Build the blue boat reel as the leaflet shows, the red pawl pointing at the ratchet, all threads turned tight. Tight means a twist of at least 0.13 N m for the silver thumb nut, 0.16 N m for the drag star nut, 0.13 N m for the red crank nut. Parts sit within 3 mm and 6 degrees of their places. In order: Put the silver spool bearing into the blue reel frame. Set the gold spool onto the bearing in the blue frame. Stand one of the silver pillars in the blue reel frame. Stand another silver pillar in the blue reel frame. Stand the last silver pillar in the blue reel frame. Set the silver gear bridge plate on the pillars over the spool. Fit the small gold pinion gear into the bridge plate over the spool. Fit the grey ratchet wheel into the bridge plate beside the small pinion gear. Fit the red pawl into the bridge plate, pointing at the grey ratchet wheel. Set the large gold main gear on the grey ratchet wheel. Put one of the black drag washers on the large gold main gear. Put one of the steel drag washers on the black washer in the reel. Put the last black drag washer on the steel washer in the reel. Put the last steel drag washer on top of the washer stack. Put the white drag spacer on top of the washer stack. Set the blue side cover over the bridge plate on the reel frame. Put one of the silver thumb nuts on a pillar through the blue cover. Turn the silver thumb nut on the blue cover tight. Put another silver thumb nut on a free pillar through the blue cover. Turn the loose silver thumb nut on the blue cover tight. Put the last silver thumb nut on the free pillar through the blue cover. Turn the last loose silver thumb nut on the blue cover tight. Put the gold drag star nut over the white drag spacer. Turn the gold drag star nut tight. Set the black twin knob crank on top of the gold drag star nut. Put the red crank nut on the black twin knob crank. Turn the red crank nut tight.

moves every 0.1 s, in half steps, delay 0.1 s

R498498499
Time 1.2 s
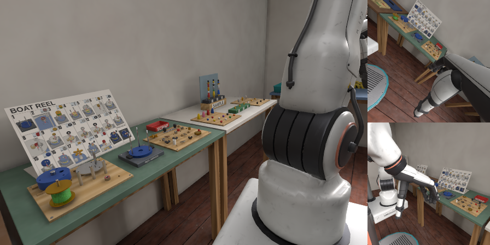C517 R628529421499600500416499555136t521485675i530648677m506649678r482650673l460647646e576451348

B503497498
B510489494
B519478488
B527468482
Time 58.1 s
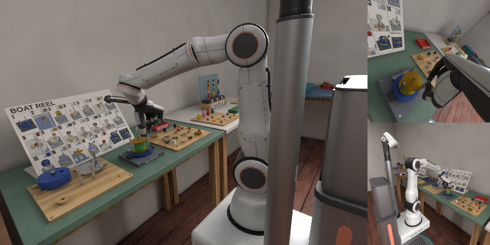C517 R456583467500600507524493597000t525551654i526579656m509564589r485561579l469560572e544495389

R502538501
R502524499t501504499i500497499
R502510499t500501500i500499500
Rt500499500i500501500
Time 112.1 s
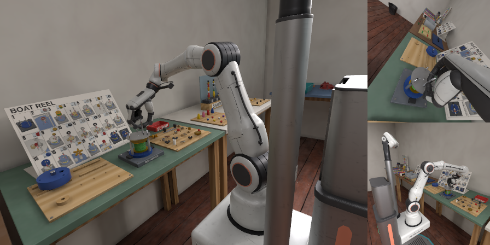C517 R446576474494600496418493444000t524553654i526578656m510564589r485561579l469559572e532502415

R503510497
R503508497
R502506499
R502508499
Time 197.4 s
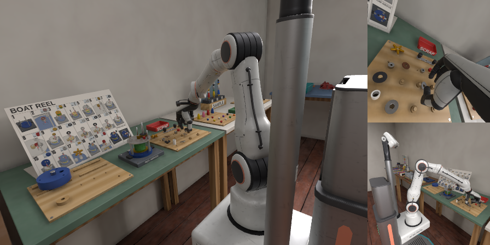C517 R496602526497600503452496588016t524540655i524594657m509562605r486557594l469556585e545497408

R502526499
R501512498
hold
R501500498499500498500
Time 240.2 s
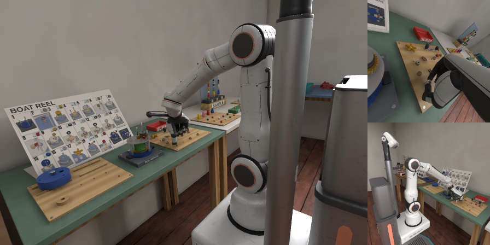C517 R483604494500600505503495600001t524549654i526582656m509561600r486557590l470556581e549495389

Rr500500496
Rt501505498m500500496r500501496l500501497
Rt500506498i501494498m500500496r500501496l500501497
R500496500
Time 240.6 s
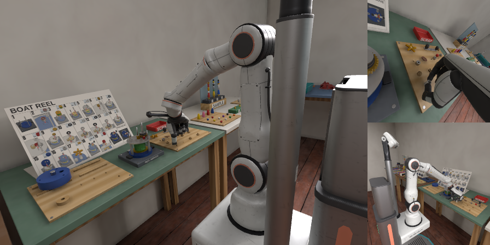C517 R483604494500600505503495600000t525550654i526581657m509562594r486557584l470557576e549495389

R500486500m500501496r500501496l500501497
R500470500
R498454499
R492440494i501494497m500501498r499502498l500501499
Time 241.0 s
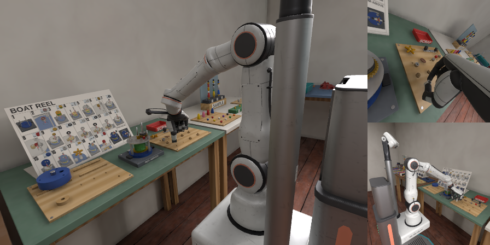C517 R483599494500600505503495600001t524550654i526581657m509563590r486558581l469558573e551495387

R479424487
R466414479
R455416474r500502499
R443420469
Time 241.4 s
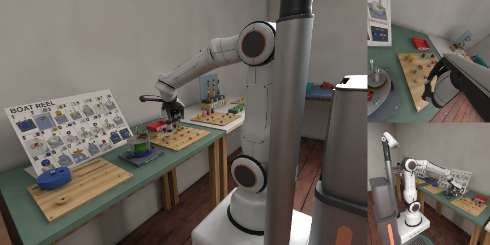C517 R476581490500600505503495600001t524550654i526581657m509564589r486560580l469559573e553495384

R437430465
R432436462
R427440457
R425450458
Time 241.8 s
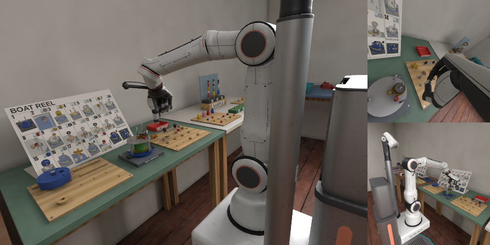C517 R462567482500600505503495600001t524550654i526581657m509564589r486561579l469559573e551495387

R432466462
R442480467
R463496480
R482510489
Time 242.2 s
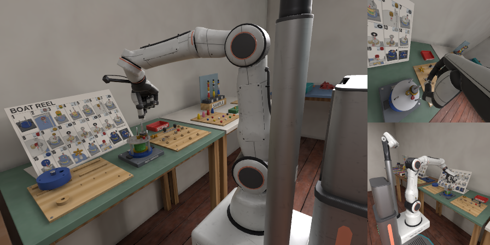C517 R449562475501600505503495600001t524550654i526581657m509564589r486561579l469559573e544495390

R495510497
hold
hold
hold
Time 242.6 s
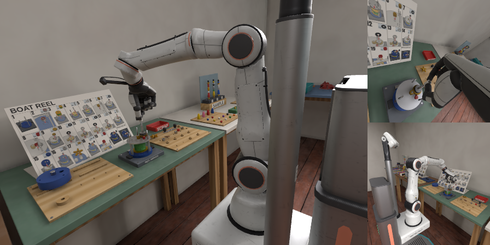C517 R448563474500600505503495600001t524550654i526581657m509564589r486561579l469559573e544495390

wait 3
R504502499
R504506499501500502500
R502508499
R502508499
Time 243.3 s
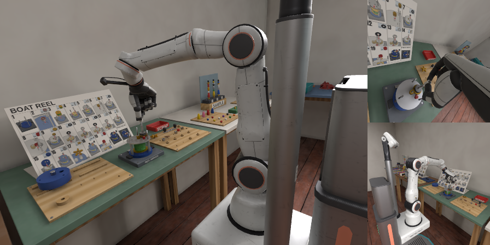C517 R448564474499600505503495600001t524550654i526581657m509564589r486561579l469559573e544495390

R502508499
R502510499
R502510499
R502510499
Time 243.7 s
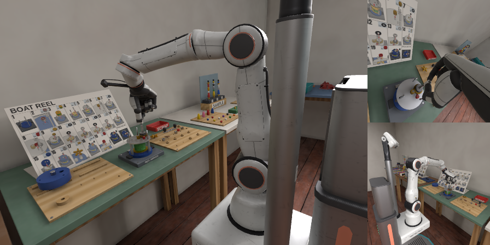C517 R448567474499600505503495600001t524550654i526581657m509564589r486561579l469559573e544495390

R502508501
R502508501
R502510499
R502510499
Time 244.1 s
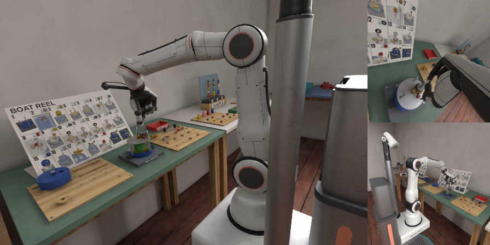C517 R449569474499600505503495600001t524550654i526581657m509564589r486561579l469559573e544495390

R502508499
R502508499
R502510499
R502510499
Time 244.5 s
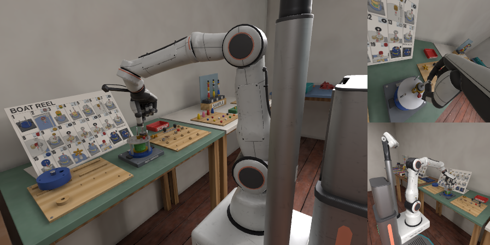C517 R448571474499600505503495600001t524550654i526581657m509564589r486561579l469559573e544495390

R502508499
R502508499
R502510499
R502510499
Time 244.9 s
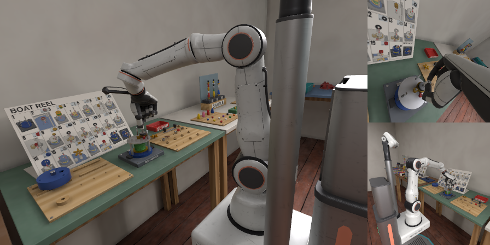C517 R448573474499600505503495600001t524550654i526581657m509564589r486561579l469559573e543495390

R502510501
R502508501
R502508499
R502508499
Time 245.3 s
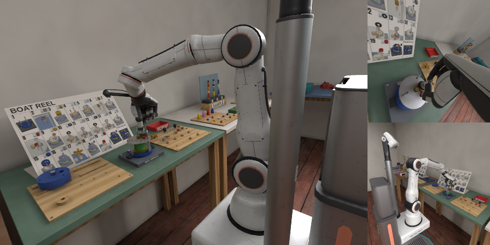C517 R449576474499600505503495600001t524550654i526581657m509564589r486561579l469559573e543495391

R502506499
hold
R502500499
hold
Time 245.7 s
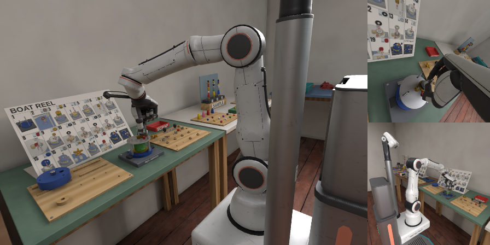C517 R448577474499600505503495600001t524550654i526581657m509564589r486561579l469559573e543495391

hold
Rt501503499i501497498
Rt501500500i500499500
Rt500499500i500501500
Rt500498500i500502500
Rt500498500i500502500
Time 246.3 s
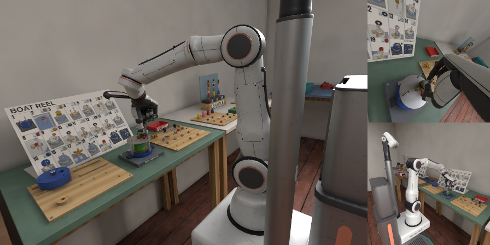C517 R448577474499600505503495600003t525549655i526583657m509564589r486561579l469559573e543495391

Rt500497500i500503500
Ri499504500m500500502r500499501l500499501
Rt499499500m500499508r500498506l501497504
Rm500499508r500498505l501497508
